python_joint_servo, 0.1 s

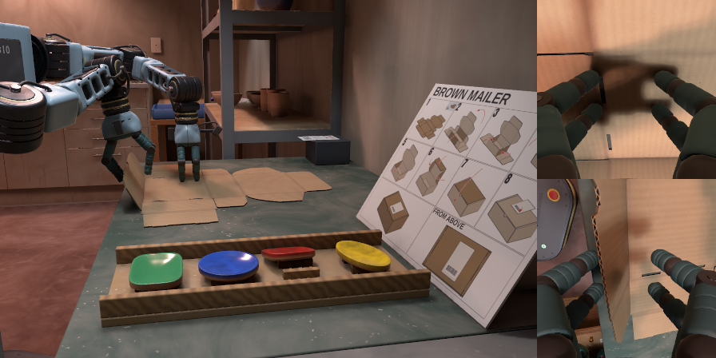R joints 69 -7 -81 96 59 -100 71, 341 145 66, 18 9 -98, 88 43 21, 46, tips 18 -32 131, 19 30 131, -19 30 131, -19 -31 131. L joints 85 83 -98 120 -98 78 -26, 384 343 17, 0 0 -100, 44 -90 0, 49, tips 19 33 131, 19 -33 131, -19 -33 131, -19 34 131. Torso joints 583. Base. Camera 909 -804 306, -25 94 -24, 97 26 0
right.servo_j([1.206, -0.129, -1.406, 1.678, 1.022, -1.744, 1.242])
right.gripper.move(0.046)
right.move_thumb(0.018, -0.032, 0.131)
right.move_index(0.019, 0.030, 0.131)
right.move_middle(-0.019, 0.030, 0.131)
right.move_ring(-0.019, -0.031, 0.131)
left.servo_j([1.479, 1.447, -1.716, 2.097, -1.704, 1.368, -0.453])
left.gripper.move(0.049)
left.move_thumb(0.019, 0.033, 0.131)
left.move_index(0.019, -0.033, 0.131)
left.move_middle(-0.019, -0.033, 0.131)
left.move_ring(-0.019, 0.034, 0.131)
torso.move(0.583)
base.move(0.000, 0.000, 0.000)

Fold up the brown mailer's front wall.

right.servo_j([1.200, -0.123, -1.412, 1.705, 1.018, -1.752, 1.262])
right.gripper.move(0.054)
right.move_thumb(0.018, -0.035, 0.131)
right.move_index(0.019, 0.035, 0.131)
right.move_middle(-0.019, 0.035, 0.131)
right.move_ring(-0.019, -0.035, 0.131)
left.servo_j([1.467, 1.446, -1.727, 2.092, -1.716, 1.350, -0.460])
left.gripper.move(0.051)
left.move_thumb(0.018, 0.034, 0.131)
left.move_index(0.019, -0.034, 0.131)
left.move_ring(-0.019, 0.030, 0.131)
